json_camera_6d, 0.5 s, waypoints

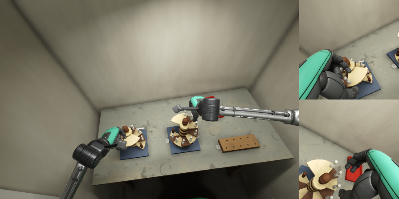R 203 66 679, 10 61 79, 7 -80 60, 46, tips 14 16 125, 24 77 126, 6 77 126, -10 40 63, -22 39 56. L -109 186 643, 37 54 76, 11 78 -61, 20, tips 15 -22 124, 15 -71 125, 6 -43 74, -10 -41 66, -21 -39 59. Base. Camera 1741, -12 -61 -79
{"right": {"position": [0.203, 0.066, 0.679], "rotation": [-0.993, 0.001, 0.122, 0.073, -0.795, 0.602], "gripper": 0.046, "thumb": [0.014, 0.016, 0.125], "index": [0.024, 0.077, 0.126], "middle": [0.006, 0.077, 0.126], "ring": [-0.010, 0.040, 0.063], "little": [-0.022, 0.039, 0.056]}, "left": {"position": [-0.109, 0.186, 0.643], "rotation": [0.922, -0.313, -0.228, 0.113, 0.781, -0.614], "gripper": 0.020, "thumb": [0.015, -0.022, 0.124], "index": [0.015, -0.071, 0.125], "middle": [0.006, -0.043, 0.074], "ring": [-0.010, -0.041, 0.066], "little": [-0.021, -0.039, 0.059]}, "base": [0.000, 0.000, 0.000]}

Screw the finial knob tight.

{"right": {"position": [0.330, 0.069, 0.677], "rotation": [-0.997, -0.067, 0.032, 0.073, -0.797, 0.599], "gripper": 0.046, "thumb": [0.015, 0.016, 0.125], "index": [0.024, 0.077, 0.125], "middle": [0.005, 0.078, 0.125], "ring": [-0.010, 0.040, 0.065], "little": [-0.021, 0.039, 0.058]}, "left": {"position": [-0.108, 0.186, 0.643], "rotation": [0.923, -0.312, -0.226, 0.113, 0.781, -0.614], "gripper": 0.020, "thumb": [0.015, -0.022, 0.124], "index": [0.015, -0.070, 0.125], "middle": [0.006, -0.043, 0.074], "ring": [-0.010, -0.041, 0.065], "little": [-0.021, -0.039, 0.059]}, "base": [0.000, 0.000, 0.000]}
